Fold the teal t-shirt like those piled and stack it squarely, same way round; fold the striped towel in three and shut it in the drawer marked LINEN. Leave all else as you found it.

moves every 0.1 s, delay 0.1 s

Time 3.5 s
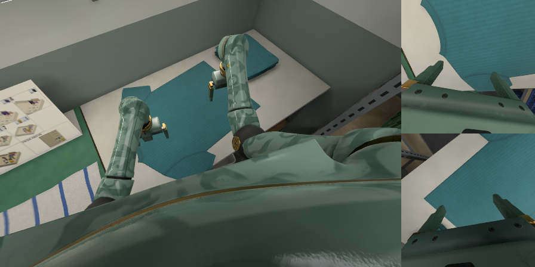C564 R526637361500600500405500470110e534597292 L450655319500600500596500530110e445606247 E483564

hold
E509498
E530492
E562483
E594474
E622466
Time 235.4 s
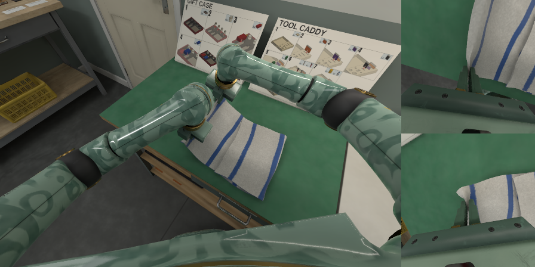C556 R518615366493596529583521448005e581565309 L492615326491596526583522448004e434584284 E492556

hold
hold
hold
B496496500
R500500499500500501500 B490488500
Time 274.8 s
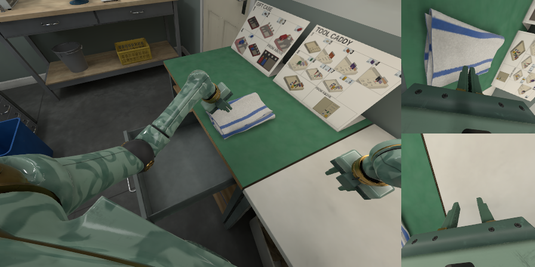C552 R604622297516596522543513411040e628564221 L531619377558577528569436533004e458595305 E524552

L502510502
L502512502
L502512502
L502512502
L502511502
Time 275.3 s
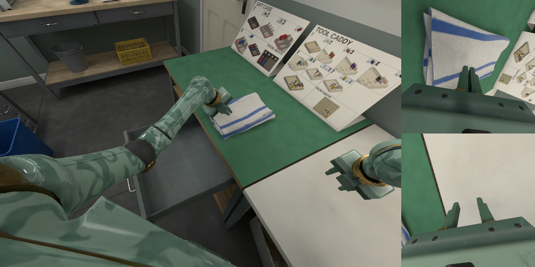C552 R604622297516596522543513411040e628564220 L533626378558577528569436533004e459595305 E524552

L501510502
L501508502
L501505501
hold
hold
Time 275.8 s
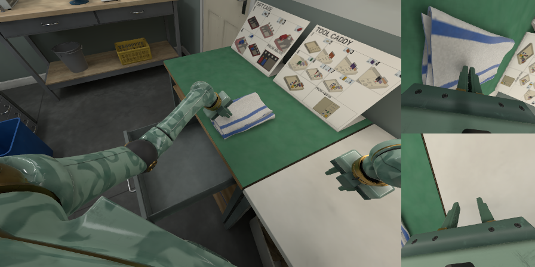C552 R604622297516596522543513411040e628564220 L533630379558577528569436533004e460595305 E524552

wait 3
L499499500
hold
L499499500499501500500
hold
L500500500500500500500
hold
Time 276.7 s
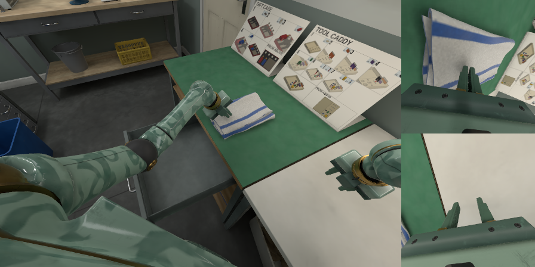C552 R604622297516596522543513411040e628564220 L533630379558577527569436533004e460595305 E524552

hold
L500501500
hold
L500501499
L500501499
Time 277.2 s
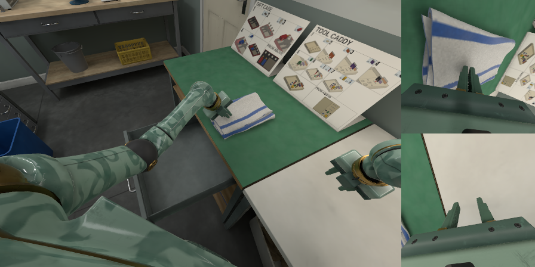C552 R604622297516596522543513411040e628564220 L533630379558577527569436533004e460595305 E524552

L500502500
L499502500
hold
L500501500
L499502499
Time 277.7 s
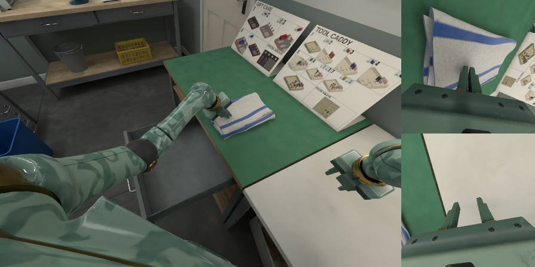C552 R604622297516596522543513411040e628564221 L533631379558577527569436533003e460595305 E524552

L497502498
L496501498
L494501497
L492501496
L490501496
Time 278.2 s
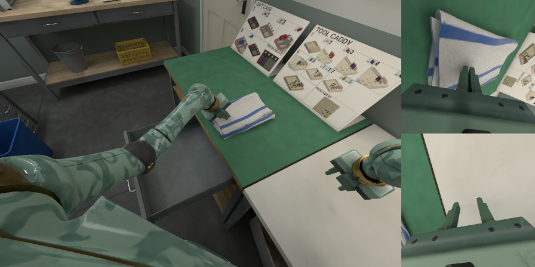C552 R604622297516596522543513411040e628564221 L531632378558577527569436533003e458596304 E524552

L489501495
L488501494
L487501494
L486501494
L486501494
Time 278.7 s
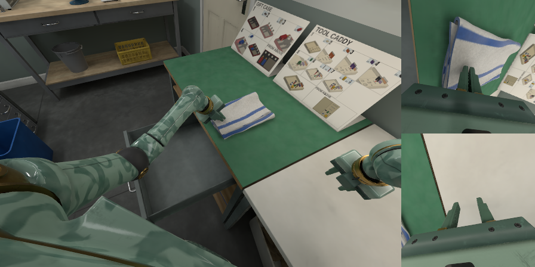C552 R604622297516596522543513411040e628564221 L524632375558576527569435532003e452599301 E524552

L487502493
L487501493
L486501494
L486502494
L487502494
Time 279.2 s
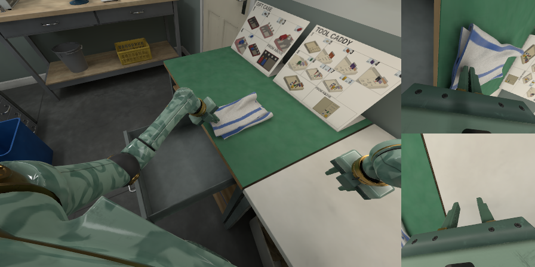C552 R604622297516596522543513411040e628564221 L518632373559576527569435532003e447602298 E524552

L489501495
L490502496
L493501496
L495501497
L496501498
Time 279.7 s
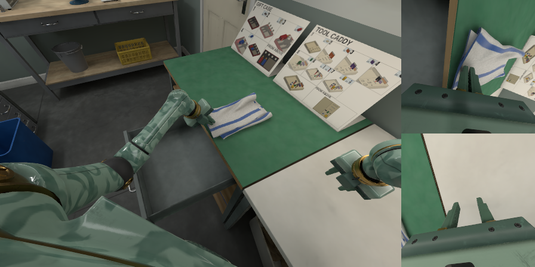C552 R604622297516596522543513411040e628564220 L514632370558577527569436532003e442603296 E524552

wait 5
L499501500
L500501500
L502501501
L503501501
L505501502
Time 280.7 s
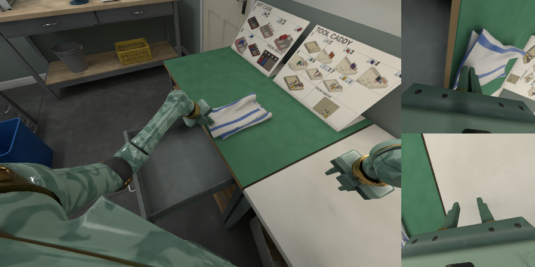C552 R604621297516596522543513411040e628564221 L514633370558577527569436533003e443603296 E524552

L507501503
L508500503
L508500503500500500497
L508501503
L508500503500500499506
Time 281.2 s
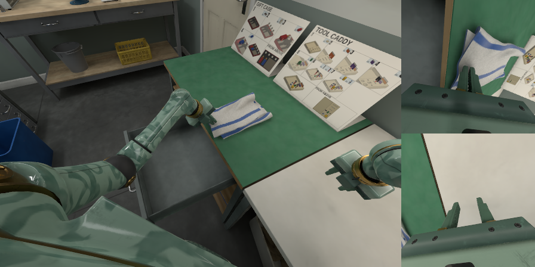C552 R604622297516596522543513411040e628564221 L517633372558577527570436533000e446602298 E524552

L507499503
L507500503
L508501503
L507501502
L506501501
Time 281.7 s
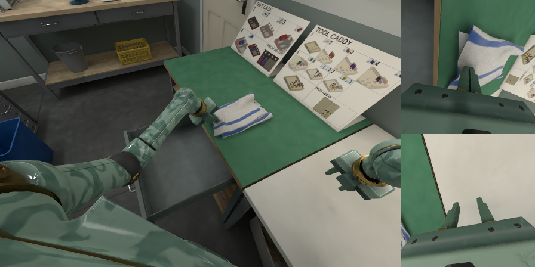C552 R604621297516596522543513411040e628564221 L520633374558577527569436533002e449601299 E524552

L505501501
L503501501
hold
L502501500
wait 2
L501496500
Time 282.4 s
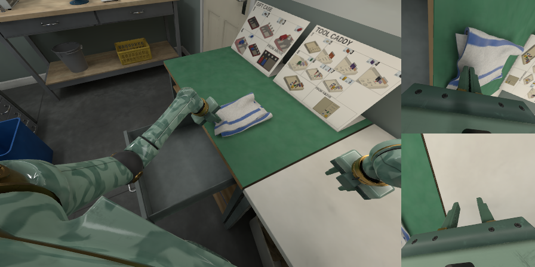C552 R604621297516596522543513411040e628564221 L521633374558577527569436533002e450601300 E524552

L501492500
L501489500501500500500
L501486500
L504485501
L508485503
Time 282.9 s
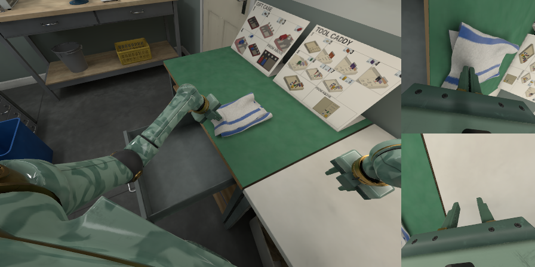C552 R604621297516596522543513411040e628564221 L522628374558577528570436532002e450600301 E524552

L515484506
L520486508
L521488508
L519489507
L512493504
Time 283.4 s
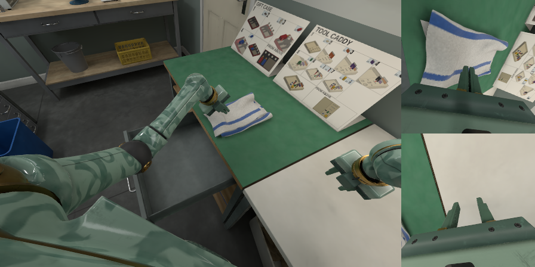C552 R604622297516596522543513411040e628564220 L530621377558577527570436532002e457595305 E524552

hold
hold
hold
L498500500
L496500501500499500500 B500500498
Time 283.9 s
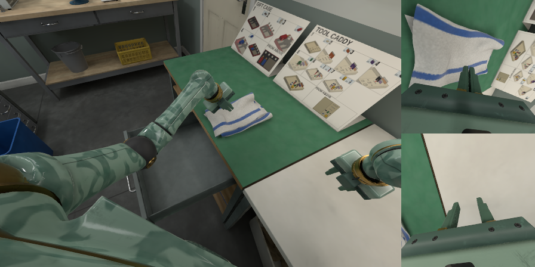C552 R604622297516596522543513411040e628564220 L533619379558577527569436532002e459593307 E524552

L494499501 B500500495
L491499501500498500500 B501499493
L488500501500498500500 B501499491
L486500502500498500500 B501499489
L483499502500497500500 B502499487
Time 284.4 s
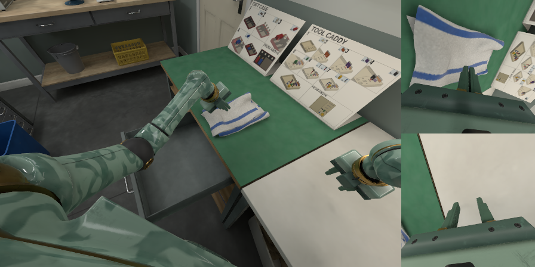C552 R604622297516596522543513411040e628564220 L528619379557577529569436534002e456595306 E524552

L480500502500497500500 B502498485
L479500503500497500500 B501498483
L478500502500496500500 B501498482
L474499502500496500500 B502498481
L473499502500496500500 B503498479
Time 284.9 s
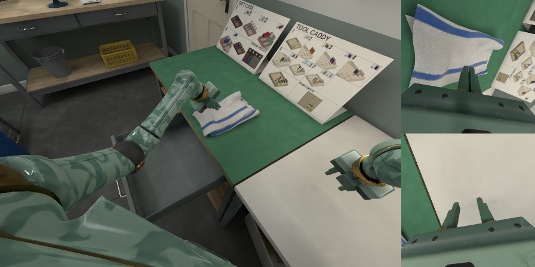C552 R604621297516596522543513411040e628564220 L517619381555576533566436539002e449597304 E524552

L472501502500496500500 B502498478
L471500501500496500500 B502498478
L470499499500496500500 B502498477
L470500500500495500500 B502498477
L471500500500495500500 B503497477
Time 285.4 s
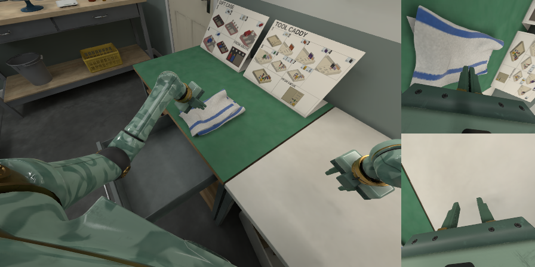C552 R604621297516596522543513411040e628564221 L503619381553576537563435543002e439599301 E524552

L471500499500495500500 B503497477
L471500499500496500500 B502498477
L472500498500496500500 B502498478
L472499498500496500500 B502498479
L475500498499496500500 B502498480
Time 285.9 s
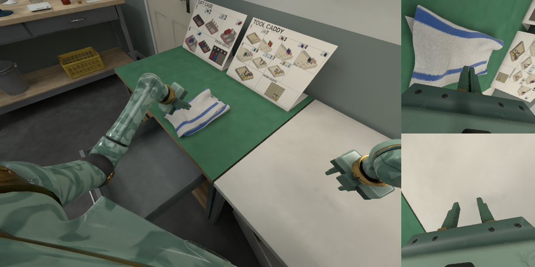C552 R604621297516596522543513411040e628564220 L485619381549576542558435549002e428601296 E524552

L477500497499496500500 B502498481
L478500497500497500500 B502498483
L481500497500497500500e492502492 B502498485
L483500498500497501500 B501499486
L486500498500498501500 B501499488
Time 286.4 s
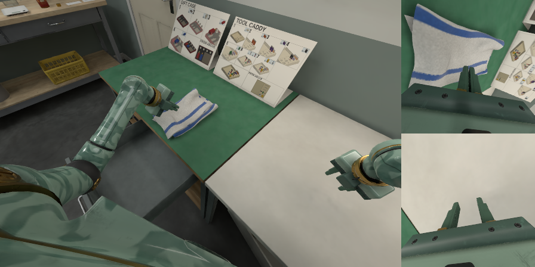C552 R604621297516596522543513411040e628564220 L474619379547576544555435553002e421601292 E524552

L487500497500498500500 B501499490
L491500498 B501499493
L494499499500499500500 B500500495
L496499499
hold
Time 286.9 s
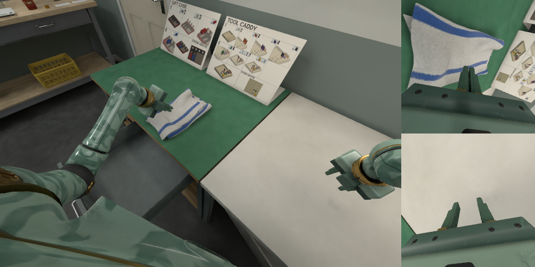C552 R604622297516596522543513411040e627564220 L468619378545577546554436555002e418601289 E524552

hold
hold
E507500
E526500
E548500
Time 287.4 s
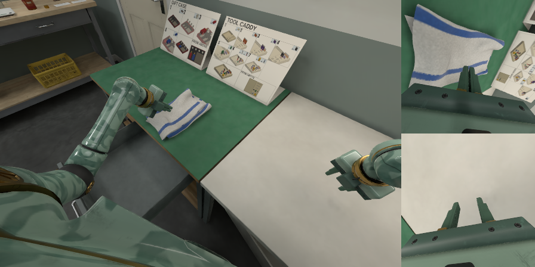C552 R605621296517596522542513410040e627564218 L470619379546577545555436554002e419601291 E525552

E557500
E545500
hold
hold
hold
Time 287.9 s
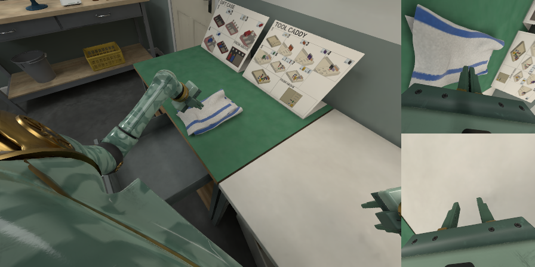C552 R617621271521596518521513403040e621564191 L504619382555577534565436540002e434601308 E538552

hold
hold
hold
L508500504
L516500509
L521500512
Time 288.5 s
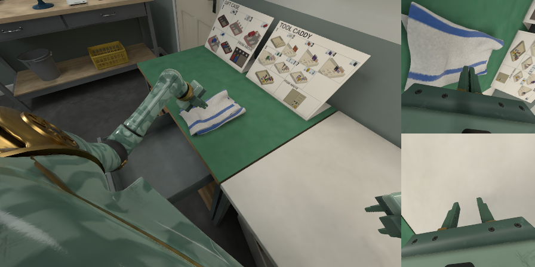C552 R617621270521596518520513403040e621564190 L508619384555577533566436540002e438601310 E538552

L524500513
L525500514
L525501513
L524501513
L523502512
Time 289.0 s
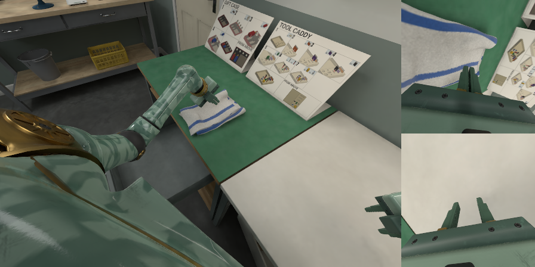C552 R617622270521596518520513403040e621564190 L521620391555577533566436540002e448598315 E538552

L520503510500499500500
L517503508
L514506507
L512510506
L510512504
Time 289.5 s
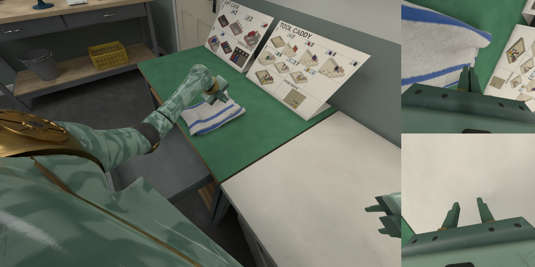C552 R617622270521596518520513403040e621564190 L531624397555577533565436541002e460594320 E538552

L508514503
L506513502
L503511501
L501507500
hold
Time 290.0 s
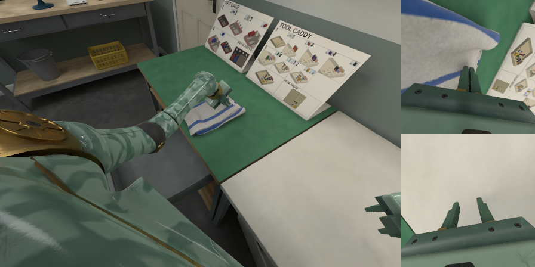C552 R617622270521596518520513403040e621564190 L534630398555577534565436541002e463594320 E538552

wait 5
L501499499
hold
hold
hold
L499500500
L499501500
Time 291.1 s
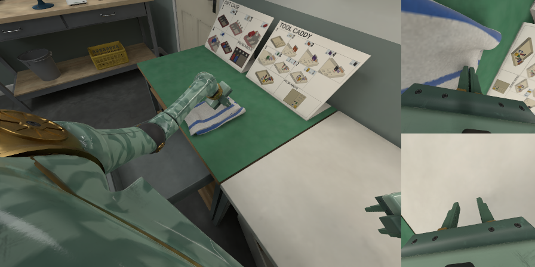C552 R617622270521596518520513403040e621564190 L534630398555577534565436541002e463594320 E538552

L500502500
hold
L500501500
L499502500
hold
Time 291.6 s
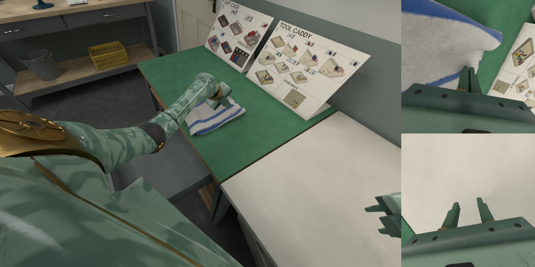C552 R617622270521596518520513403040e621564190 L534631398555577534565436541002e463594320 E538552

L500502500
L500502500
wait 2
L500502500
hold
L501501500
L502501501
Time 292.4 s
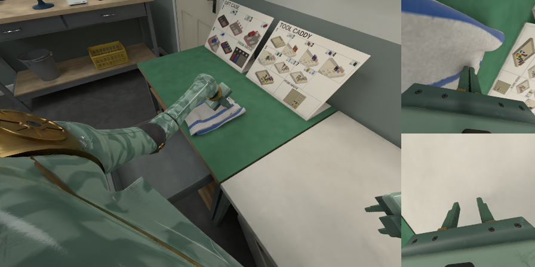C552 R617622270521596518520513403040e621564190 L535632398555577534565436541002e464594320 E538552

L504501502
L505501503
L505502503
L506501503
L506501503
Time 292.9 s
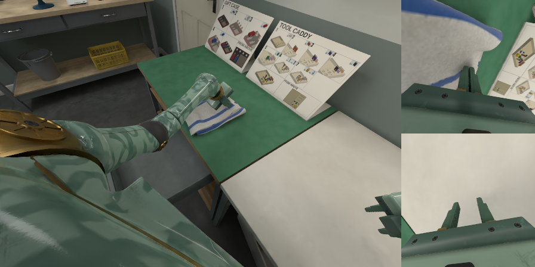C552 R617621270521596518520513403040e621564190 L537632399555577534565436541002e466593321 E538552

L506501503
L506501503
L506501503
L505501503
L505501503
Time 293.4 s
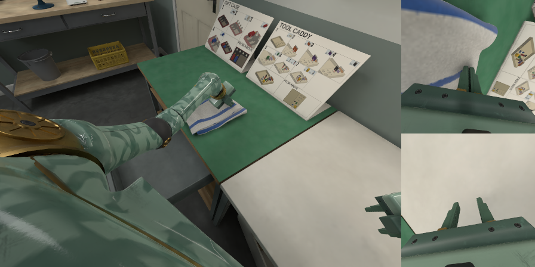C552 R617621270521596518520513403040e621564190 L539632401554577534565436541002e469591322 E538552

L505501502
hold
hold
L501501500
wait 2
L501496500
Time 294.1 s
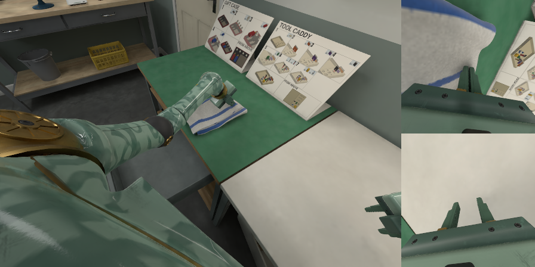C552 R617621270521596518520513403040e621564190 L540632401554577534565436541002e470590323 E538552

L501493500
L501491500
L500489499500500501505
L498488499
L497489499499500502506
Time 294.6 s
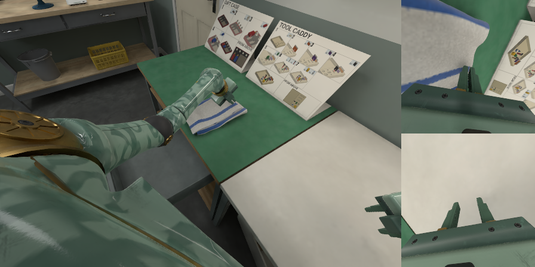C552 R617621270521596518520513403040e621564190 L540628401554577534566437541004e469590323 E538552

L494490497498500503500
L490491494497500504505
L484491490496500506500
L478491488496500506506
L474492485496501506500
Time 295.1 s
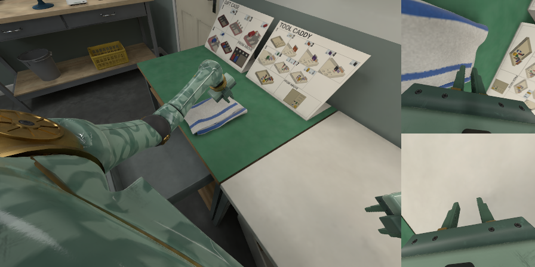C552 R617622270521596518520513403040e621564190 L533622397547583529571445544021e466590323 E538552

L472493483496501507506
L469495483496500507500
L470496483495500506506
L471498484495500507500
L474500485495500507506
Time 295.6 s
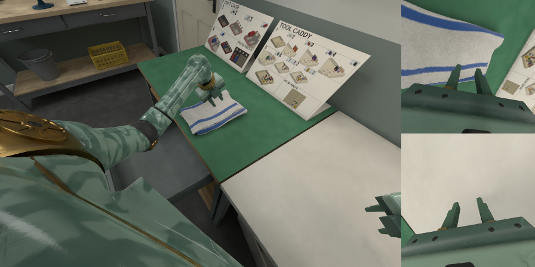C552 R617621270521596518520513403040e621564190 L517619388536590523577457547033e456594321 E538552

L476501485495500507500
L477502486495500507505
L477503487495500507500
L478504487496500507505
L479505487496500507500
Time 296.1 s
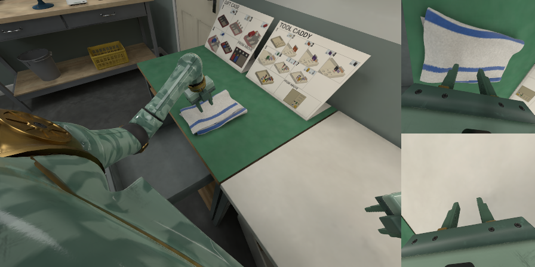C552 R617622270521596518520513403040e621564190 L505621380524596516581471550049e449595319 E538552

L480505488495500507505
L482505489495501506500
L483505490496501506503
L484506490497500505500
L485506491497500505503
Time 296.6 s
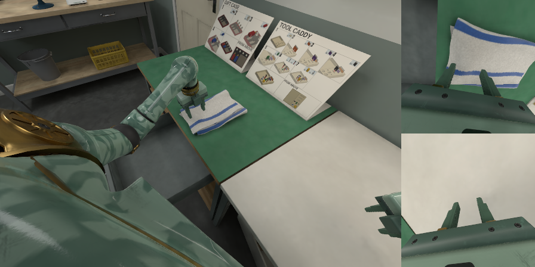C552 R617622270521596518520513403040e621564190 L495624374513599509584484552057e443595318 E538552

L488505493497500504500
L490505494498500503500
L493503496499500502500
hold
hold
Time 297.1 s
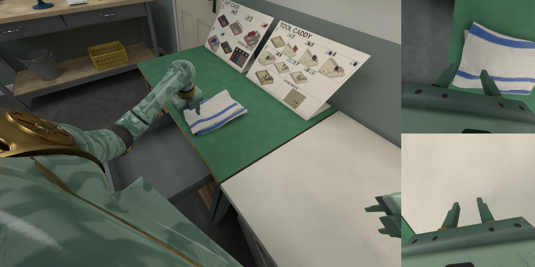C552 R617622270521596518520513403040e621564190 L490626372508599506585490552060e440595318 E538552

hold
L500502500
L500505500
L499507500499500500500
L499508500
L499509500
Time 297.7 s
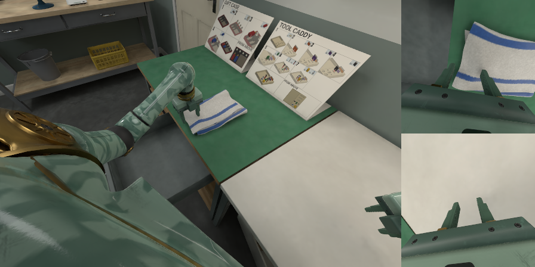C552 R617622270521596518520513403040e621564190 L490628372508600505585490552060e440596317 E538552

L498509500
L499507501
L499505501
L500503500
hold
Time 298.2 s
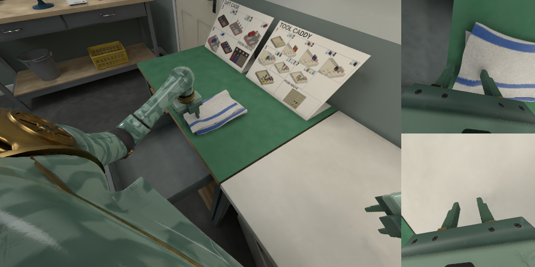C552 R617622270521596518520513403040e621564190 L490632373509599505585490552060e441597316 E538552

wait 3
L499501499499500501500
L499502499
hold
L500502499
L500502499
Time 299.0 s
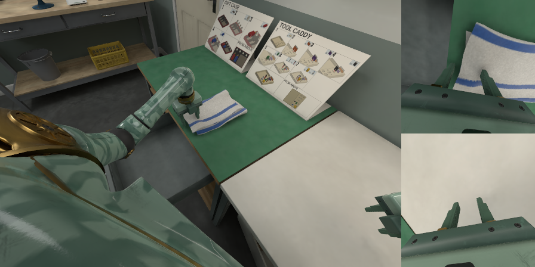C552 R617622270521596518520513403040e621564190 L490633373508600505585490552060e441597316 E538552

L500502499
hold
L500503499
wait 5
L499503498500500501495
L500503499
L501503499499500500495
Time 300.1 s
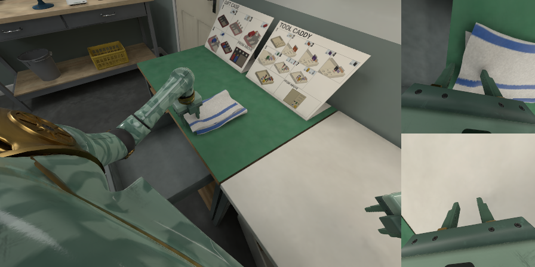C552 R617622270521596518520513403040e621564190 L490633373508599506584490553056e441597316 E538552

L503503499
L503500501500500499492
L502500501
L502501501501500499497
L503501502
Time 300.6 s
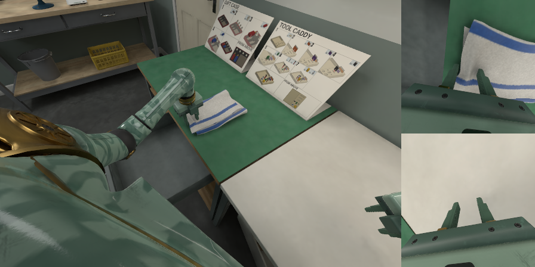C552 R617621270521596518520513403040e621564190 L491634373509599505584489553043e441597316 E538552

L502501501501500499495
L502501501501500498500
L502502501501500498496
L502501501501500498500
L502501501501500498494
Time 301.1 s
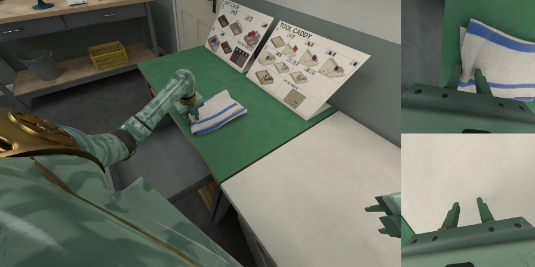C552 R617621270521596518520513403040e621564190 L493634374512599508584485552031e442598315 E538552

L503502502501500498500
L502502501501500498496
L503501501502500497500
L503502501502500497493
L503502502
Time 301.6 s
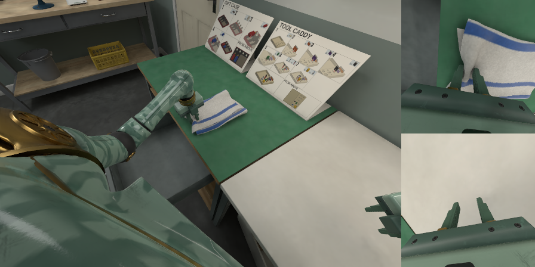C552 R617621270521596518520513403040e621564190 L494634375517598511583480552018e441599314 E538552

L503501502501500499491
L504501502501500499491
L503503502500500500493
L502502502500500500493
L501503501500500500494
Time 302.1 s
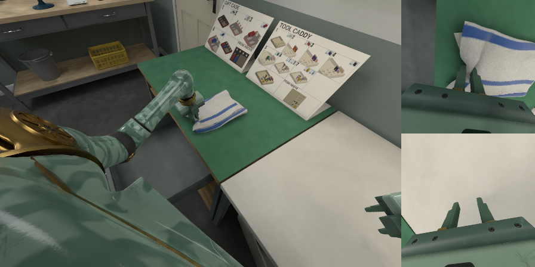C552 R617621270521596518520513403040e621564190 L495634376518598511583479552011e442598315 E538552

L501503501500500500495
L500503500500500500495
hold
hold
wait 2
L500499500500500499500
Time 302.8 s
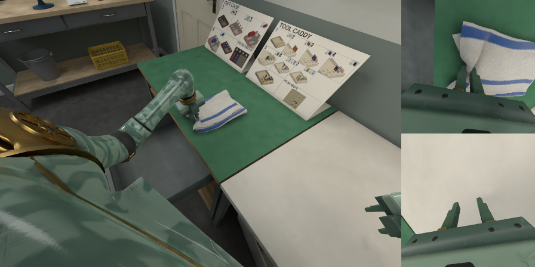C552 R617622270521596518520513403040e621564190 L495633376518598512583478552010e442598315 E538552

L500497500
L499495500501500499500
L499490500501500499500
L499487500501500498500
L500486500501500497500
